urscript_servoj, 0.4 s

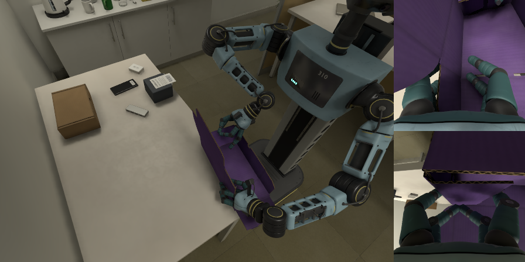R joints 97 23 -115 130 43 -95 31, 428 -81 881, 69 -17 -70, 18 98 -6, 80, tips 19 -33 131, 19 63 132, -19 6 127, -19 -6 127. L joints 34 28 -25 74 92 -79 -4, 539 108 834, 5 -85 -53, -95 11 -28, 31, tips 19 23 131, 19 -25 132, -19 -23 131, -19 22 130. Torso joints 639. Base. Camera 826 298 1618, -34 -49 -80, -84 54 3
servoj([1.6952, 0.4052, -2.0004, 2.2648, 0.7541, -1.6612, 0.5451]) # right
rq_move(73) # right
set_thumb([0.019, -0.033, 0.131]) # right
set_index([0.019, 0.063, 0.132]) # right
set_middle([-0.019, 0.006, 0.127]) # right
set_ring([-0.019, -0.006, 0.127]) # right
servoj([0.5854, 0.4853, -0.4437, 1.3002, 1.6023, -1.3782, -0.0651]) # left
rq_move(184) # left
set_thumb([0.019, 0.023, 0.131]) # left
set_index([0.019, -0.025, 0.132]) # left
set_middle([-0.019, -0.023, 0.131]) # left
set_ring([-0.019, 0.022, 0.130]) # left
set_torso([0.639])
set_base([0.000, 0.000, 0.0000])

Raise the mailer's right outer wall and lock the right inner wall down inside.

servoj([1.6935, 0.4089, -2.0036, 2.2626, 0.7473, -1.6473, 0.5416]) # right
rq_move(112) # right
set_thumb([0.018, 0.000, 0.120]) # right
set_index([0.019, 0.018, 0.134]) # right
set_middle([-0.019, -0.019, 0.110]) # right
set_ring([-0.019, 0.018, 0.110]) # right
servoj([0.5758, 0.4769, -0.4460, 1.2821, 1.5977, -1.3671, -0.0850]) # left
rq_move(218) # left
set_index([0.019, -0.019, 0.131]) # left
set_ring([-0.019, 0.043, 0.134]) # left
set_torso([0.638])
set_base([0.000, 0.000, 0.0001])
